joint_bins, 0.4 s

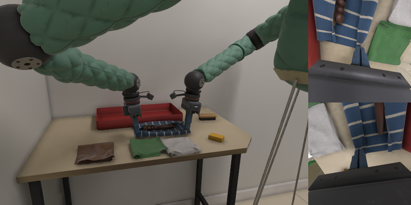R joints 68 33 -109 115 56 -65 29, 550 -16 39, 4 12 -99, 88 -47 -2, 2. L joints 62 47 -94 105 70 -69 -55, 658 191 41, -7 -9 -99, -90 44 3, 3. Torso joints 866. Base. Camera -55 697 417, 73 -62 -28, -65 -76 0

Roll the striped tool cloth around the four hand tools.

127 122 125 124 127 119 131 24 127 127 123 130 114 131 136 41 128 128 128 128
